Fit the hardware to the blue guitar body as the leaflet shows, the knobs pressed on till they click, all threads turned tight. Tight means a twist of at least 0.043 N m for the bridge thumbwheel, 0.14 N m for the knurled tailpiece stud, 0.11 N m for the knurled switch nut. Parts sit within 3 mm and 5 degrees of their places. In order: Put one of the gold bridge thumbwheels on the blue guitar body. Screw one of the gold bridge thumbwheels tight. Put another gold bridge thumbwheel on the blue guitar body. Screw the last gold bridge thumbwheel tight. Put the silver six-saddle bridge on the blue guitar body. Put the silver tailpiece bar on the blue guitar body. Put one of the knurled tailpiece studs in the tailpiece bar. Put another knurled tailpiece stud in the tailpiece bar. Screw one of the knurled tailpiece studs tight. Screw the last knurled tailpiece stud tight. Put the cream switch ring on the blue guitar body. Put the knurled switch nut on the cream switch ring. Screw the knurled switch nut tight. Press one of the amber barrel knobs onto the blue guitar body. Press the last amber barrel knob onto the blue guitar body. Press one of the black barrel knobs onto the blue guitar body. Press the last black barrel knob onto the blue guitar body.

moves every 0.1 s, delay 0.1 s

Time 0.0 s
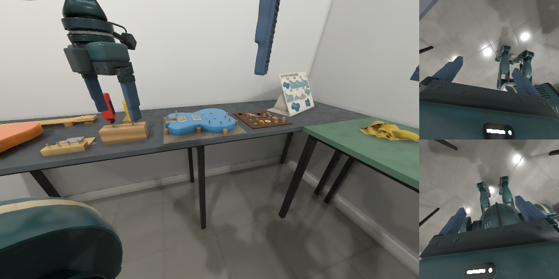C529 R527502286501600500588499452110e571472230 L448525326500600500588500453110e399488271 E529529

hold
R500498500 L500498500
R500491500e500491500 L500492500e500491500
R500483500e500482500 L500483500e500482500
R500477500e500478500 L500477500e500477500
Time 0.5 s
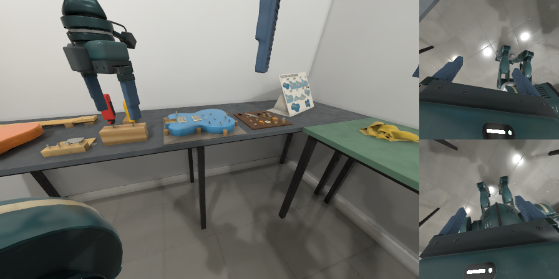C529 R527502286501600500588499452110e571473230 L448525326500600500588500453110e399489271 E529529

R500473500e498478501 L500473500e501477500
R500474500e498479501 L500474500e501478500
R500479500e500479500 L500479500e500479500
R500480500e500479500 L500480500e500479500
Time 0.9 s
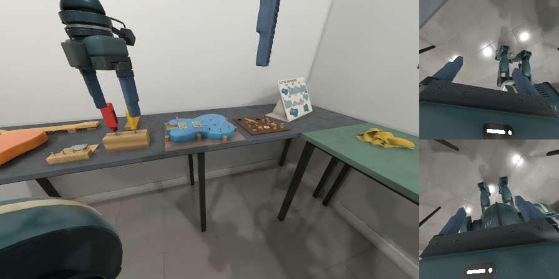C529 R527500286501600500588499452110e570473231 L448523326500600500588500453110e400488271 E529529

R500480500e500479500 L500480500e500479500
R500481500e501480500 L500481500e500480500
R500485500e502480499 L500485500e498481500
R500492500e503486499 L500492500e498488501
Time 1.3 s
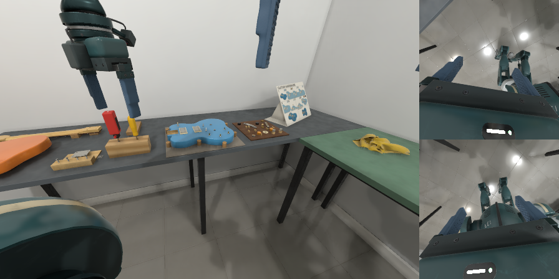C529 R527501286501600500588499452110e571473231 L448524326500600500588500453110e400488271 E529529

hold
hold
hold
hold
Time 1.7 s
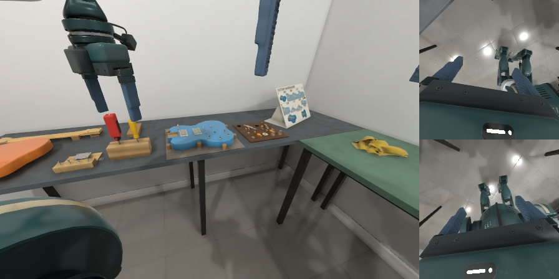C529 R527502286501600500588499452110e571472230 L448525326500600500588500453110e399488271 E529529

hold
B503499504
B509498511
B517496521
B524495530
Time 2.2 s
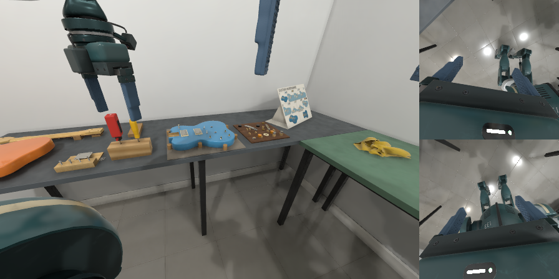C529 R527502286501600500588499452110e572472231 L448525326500600500588500453110e399488272 E529529

B531494539
B538492547
B544491555
B550491562
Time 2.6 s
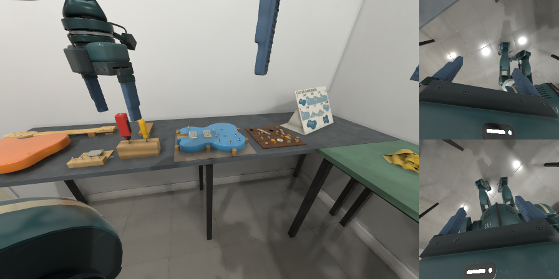C529 R527502286501600500588499452110e572472231 L448525326500600500588500453110e399488271 E529529

B555490568
B558490573
B561489577
B564489580
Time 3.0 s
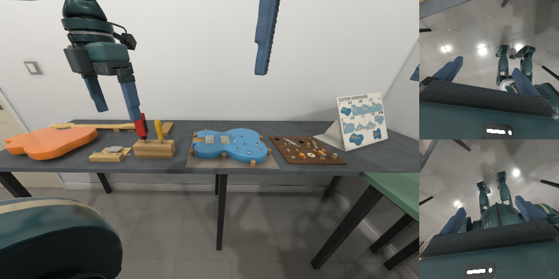C529 R527502286501600500588499452110e571472230 L448525326500600500588500453110e399488271 E529529

B566489582
B566489582
B566489582
B564489581
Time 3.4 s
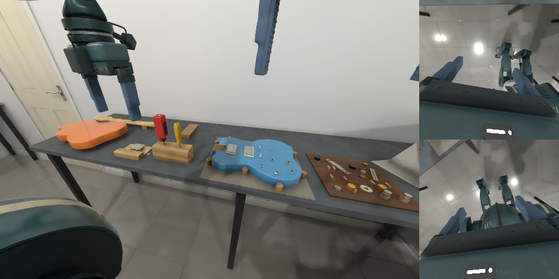C529 R527502286501600500588499452110e571472230 L448525326500600500588500453110e399488271 E529529

B562490578
B559490574
B555490569
B550491563
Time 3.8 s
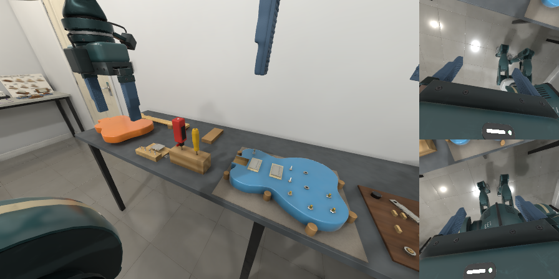C529 R527502286501600500588499452110e571472230 L448525326500600500588500453110e399488271 E529529

B545492556
B539492549
B533493541
B526494532
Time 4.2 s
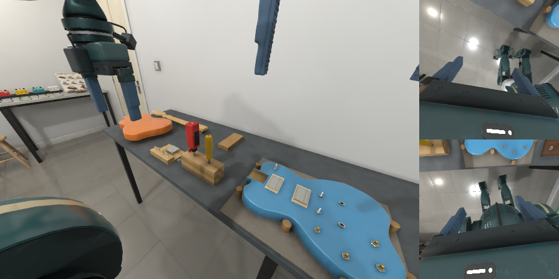C529 R527502286501600500588499452110e571472230 L448525326500600500588500453110e399488271 E529529

B518496523
B510498514
hold
hold
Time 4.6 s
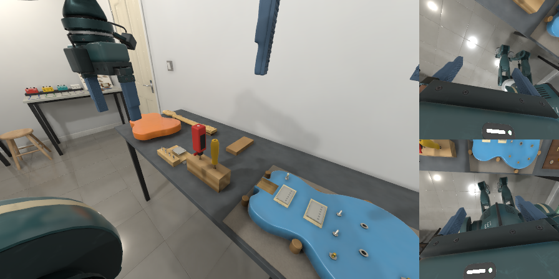C529 R527502286500600500588499452110e571472230 L448525326500600500588500453110e399488271 E529529

hold
hold
hold
E497500
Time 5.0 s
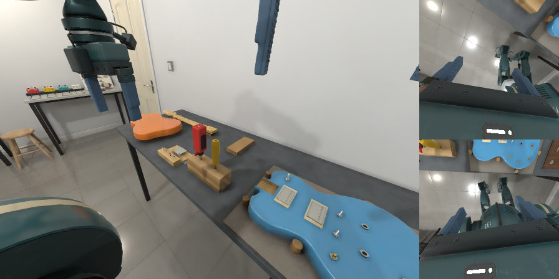C529 R527502286501600500588499452110e571472230 L448525326500600500588500453110e399488271 E529529

E481503
E453507
E420511
E389515
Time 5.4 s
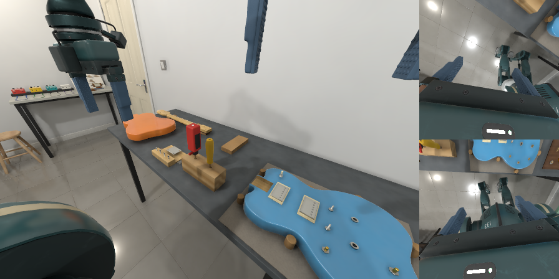C530 R523502288501600500591499458110e571472235 L441525322500600500591500459110e396487264 E525530

E365518
E351521
E348521
E357520
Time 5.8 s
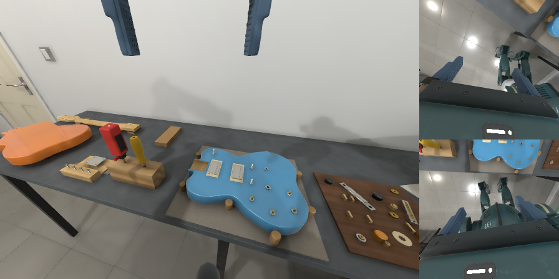C534 R489500292501600500600499510110e557470270 L401523280500600500599500510110e391486208 E495534

E377517
E406513
E441508
hold
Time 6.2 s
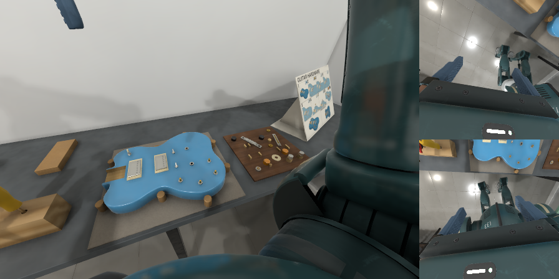C538 R457499277500600500579499561110e525469295 L388522220500600500579500562110e418484154 E463538

hold
hold
hold
hold
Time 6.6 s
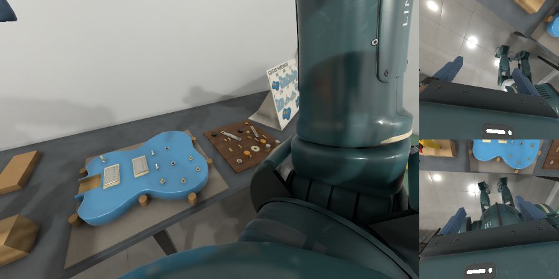C539 R452498272500600500573499569110e518468297 L389521209500600500572500570110e426484146 E457539

hold
R504504504500502500460
R509509510500506500460
R517517520500512500460
R524524528500517500460e534503520
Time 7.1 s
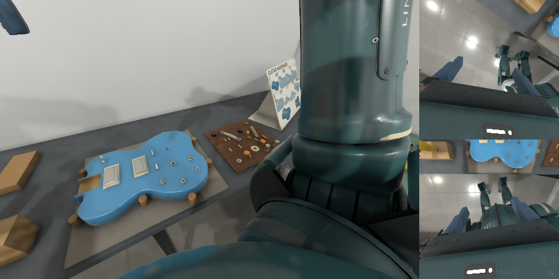C539 R454501275500600501577499564091e521469299 L389521209500600500572500570110e427484146 E457539

R531530534500522500460e538509529
R534532537500526500460e539515534
R534533539500528500461e537521535
R534534539500529500500e538523531
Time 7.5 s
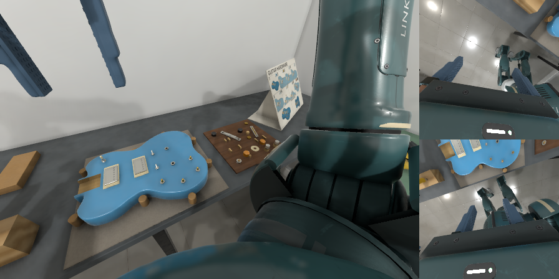C539 R468514290500600500594500535055e536472311 L389521209500600500572500570110e426484146 E457539

R534534538500530500500e537527529
R534534538500532499500e538529525
R534534538500533499500e537534524
R534533538500533500500e537536520
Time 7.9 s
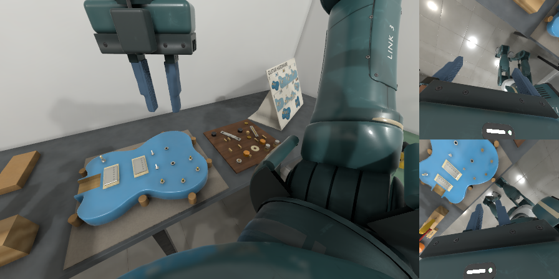C539 R482529307500600500599500489029e552484324 L389521209500600500572500570110e426484146 E457539

R534533538500534500500e536541518
R534533538500535500500
R534534539500535500500e534546510
R534533539500534499500e532546506
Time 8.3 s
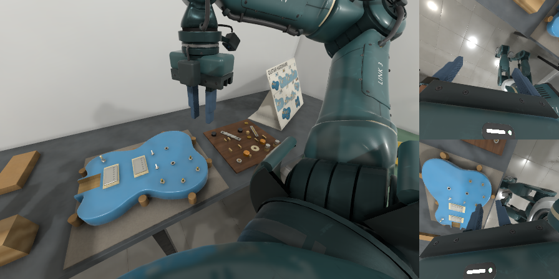C539 R497543323500600499581500442029e568501332 L389521209500600500572500570110e427484146 E457539

R534533538500534499500e530546501
R534534538500535500500e527550498
R534534539501534500500
R534533540501534499500
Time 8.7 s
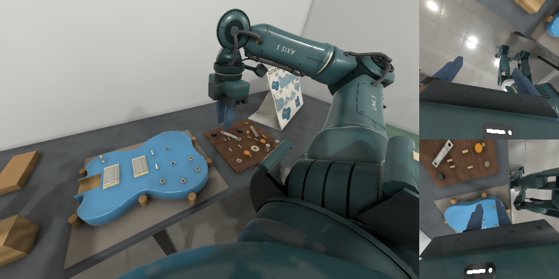C539 R511558340499600499543499410029e582523333 L389521209500600500572500570110e426484146 E457539

R534533539500533499500
R534533539500532500500
R535534540501531500500
R535533540501530499500
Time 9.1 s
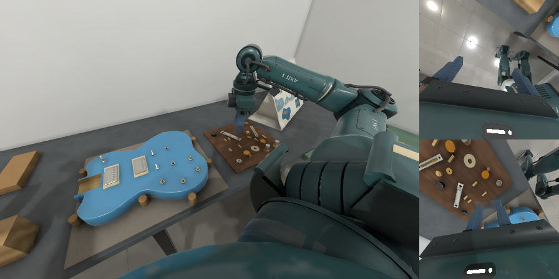C539 R526573356499600499495499400029e591539328 L389521209500600500572500570110e426484146 E457539

R534532540500529499500
R534531540501527500500
R533529538501524500500
R529525534501520500500
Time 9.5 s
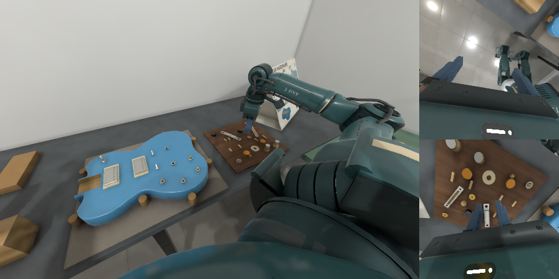C539 R541587372500600499455499411029e595545323 L389521209500600500572500570110e426484146 E457539

R520518526501514500500
R512510517501508500500
R505504508
hold
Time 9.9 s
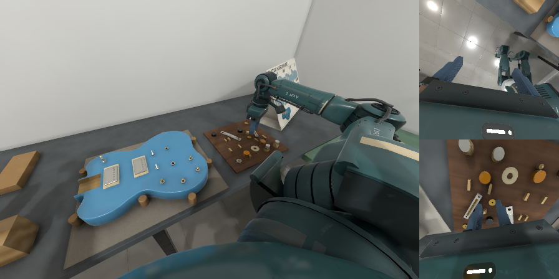C539 R549594382500600500439499420029e596545323 L389521209500600500572500570110e426484146 E457539

R500499501
hold
R499500501
R496503500
R494508499
R492515499
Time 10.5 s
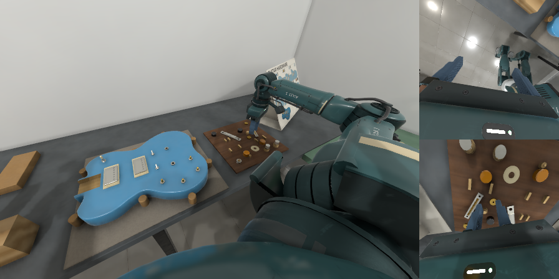C539 R548595382500600500440500420029e595545323 L389521209500600500572500570110e426484146 E457539

R492519499
R495516500
R499511500
R500506500500501500500
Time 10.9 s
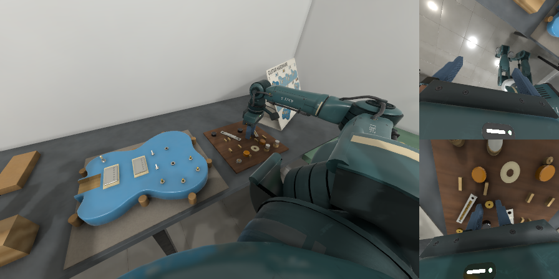C539 R545601382500600500440500420029e594544324 L389521209500600500572500570110e427484146 E457539

hold
R500500500500500500500
R500499500500500500471
hold
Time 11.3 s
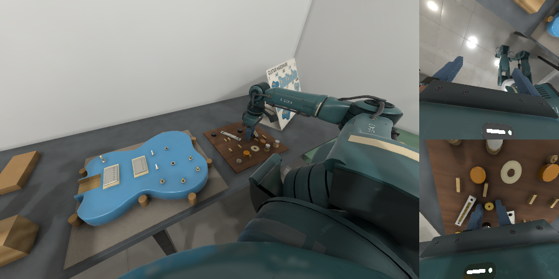C539 R545603382500600500439500421029e594544324 L389521209500600500572500570110e427484146 E457539

R500500500
hold
hold
hold
R500493500
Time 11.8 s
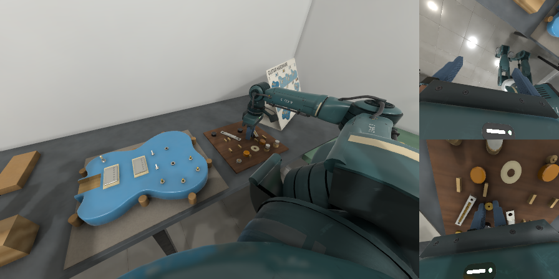C539 R545603382500600500439500421018e594544324 L389521209500600500572500570110e426484146 E457539

R500484500500498500500
R499470499500490500500
R495460497500480500500
R482458489500467500500
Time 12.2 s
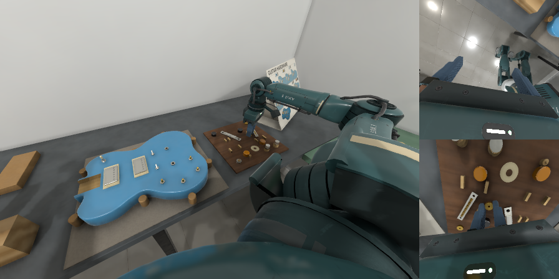C539 R545596381500600500444500417018e594543324 L389521209500600500572500570110e426484146 E457539

R468463481500456499500
R458477475500449499500
R452492472500447500500
R452500471500446501500
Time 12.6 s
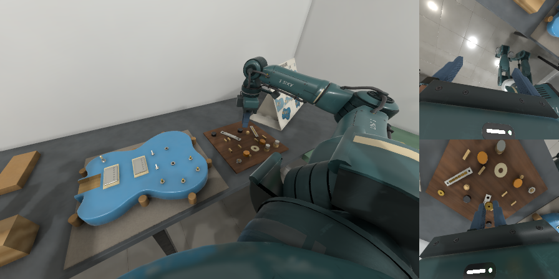C539 R533581374501600500501500400018e591539328 L389521209500600500572500570110e427484146 E457539

R453501471500446501500
R454500472500446500500
R454500473500446500500
R455500474500446500500e470482517
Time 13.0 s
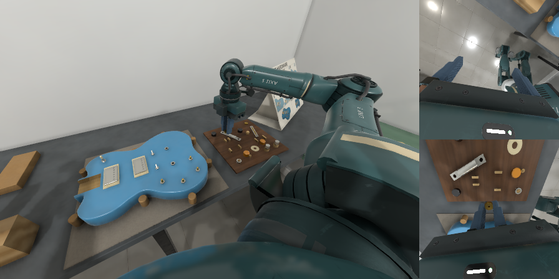C539 R513581362500600500573500432018e583533334 L389521209500600500572500570110e426484146 E457539

R455500473500445501500e466481516
R455499473500446501500e463482515
R455500473500446500500e460483514
R454500473500446500500e456486513
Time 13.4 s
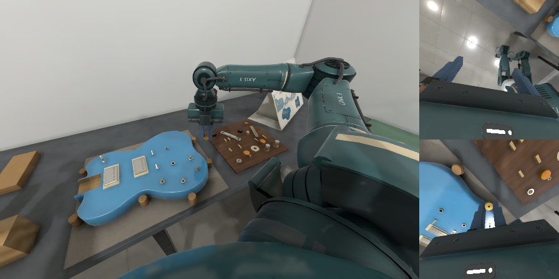C539 R494581350500600500600500506018e568525341 L389521209500600500572500570110e426484146 E457539

R452500472500445500500e452488511
R451500470500446501500e449488507
R450500470500449501500
R453502472500455500500
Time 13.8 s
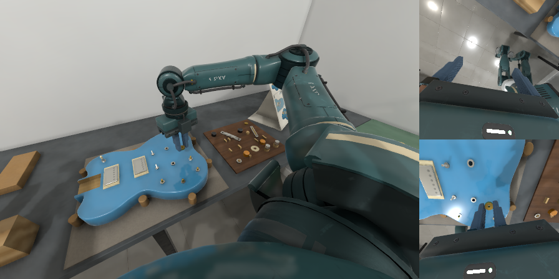C539 R473581337500600500565499576018e548519346 L389521209500600500572500570110e426484146 E457539

R459505475500462500500
R472508483500473501500
R485509491500484501500
R494506497
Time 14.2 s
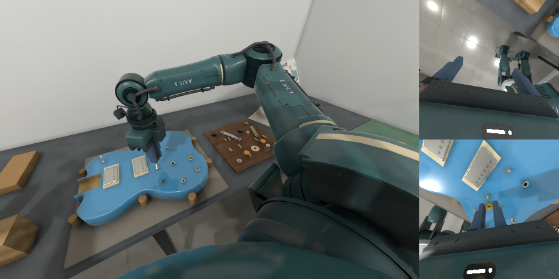C539 R456583327500600500514500599018e529519346 L389521209500600500572500570110e427484146 E457539

R498502500500498500500
hold
hold
R501501501
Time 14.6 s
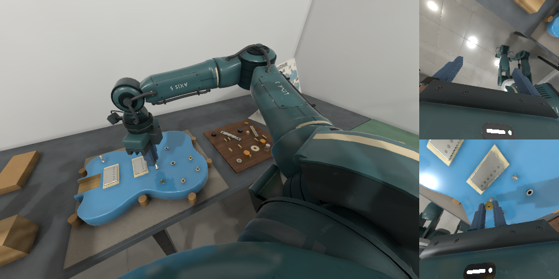C539 R454584326500600500507500600018e527520346 L389521209500600500572500570110e427484146 E457539

R502503502
R502507502
R501508502
R501507502
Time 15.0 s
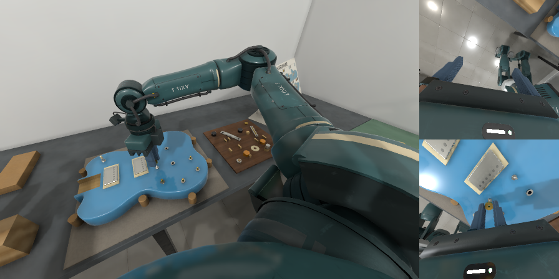C539 R455586327500600500508500600018e527520346 L389521209500600500572500570110e426484146 E457539

R500505501
R500503500
hold
hold
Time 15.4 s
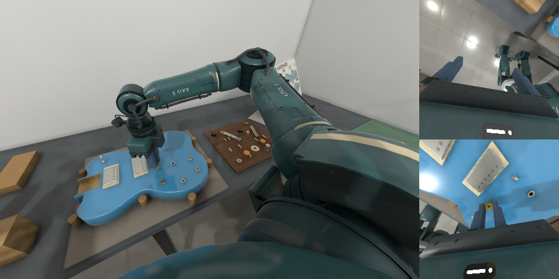C539 R455588327500600500508500600018e527521346 L389521209500600500572500570110e427484146 E457539

R500503500
R500506500
R500508500
R500507500
R500505500e500499500
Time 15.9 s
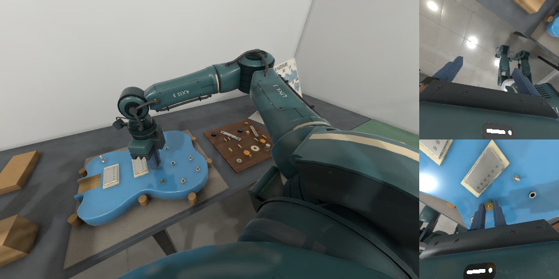C539 R455590327500600500508500600018e527522347 L389521209500600500572500570110e427484146 E457539

hold
hold
hold
R500501500500524500500
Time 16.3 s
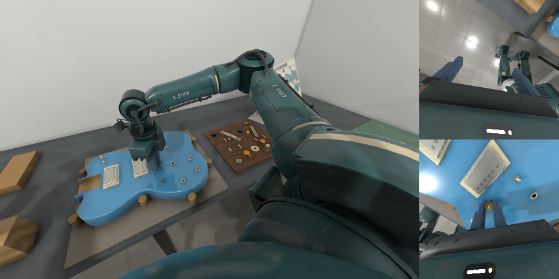C539 R455591327500600500508500600018e527522347 L389521209500600500572500570110e426484146 E457539

R500501500499548500500
R500501500499558500500e498494498
R500501500499558500500
R500501500499558500500
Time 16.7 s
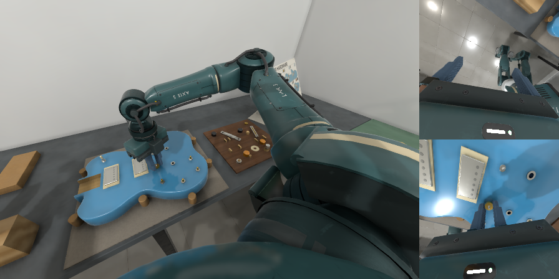C539 R455591327500600500559500581018e527521346 L389521209500600500572500570110e426484146 E457539

R500501500499559500500e498494498
R500501500500559500500
R500501500500559500500
R500501500499558500500
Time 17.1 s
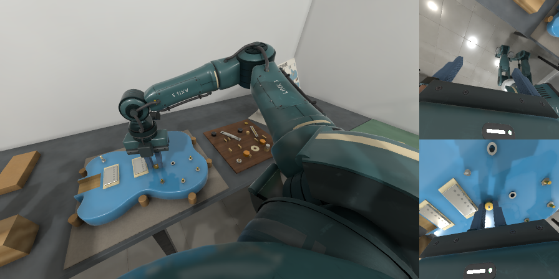C539 R455591327500600500600500508018e526518346 L389521209500600500572500570110e426484146 E457539

R500501500499558500500e499493498
R500501500500558500500
R500501500500558499500
R500501500499559499500e498492497
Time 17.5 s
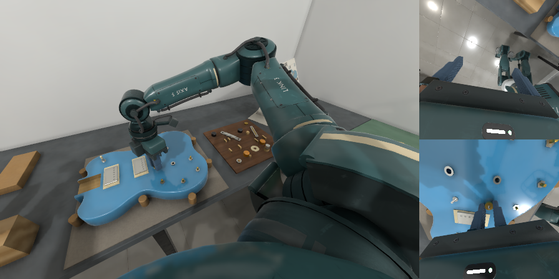C539 R455591327500600500571500430018e526516345 L389521209500600500572500570110e426484146 E457539

R500501500499559500500
R500501500500558500500
R500501500500558500500e498490496
R500501500499558500500
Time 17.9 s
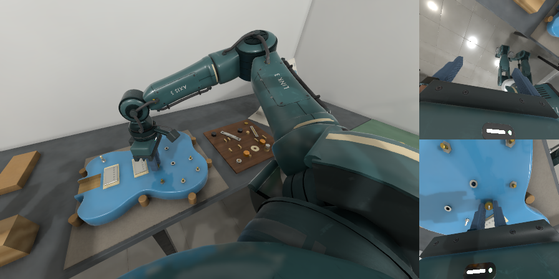C539 R455591327500600500492500400018e525513344 L389521209500600500572500570110e426484146 E457539

R500501500499558500500
R500501499499558500500e496490495
R500501499499558500500
R500501499499558500500e499498499
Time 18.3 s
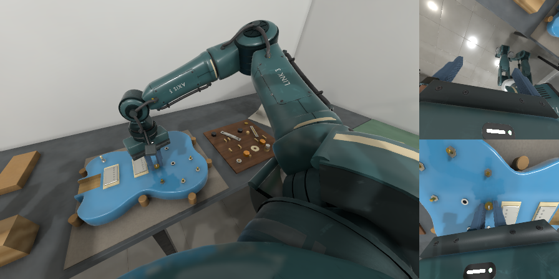C539 R455591327500600500420500441018e524508342 L389521209500600500572500570110e426484146 E457539

R500501499499558500500
R500500499499558500500e500501500
R500500499499558499500e500503501
R500500499499559500500
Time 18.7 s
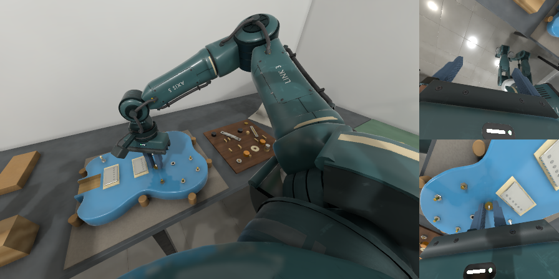C539 R455591327500600500402500522018e523507341 L389521209500600500572500570110e426484146 E457539

R500500499499554500500
R500500499500534500500
R500500499500513500500
hold
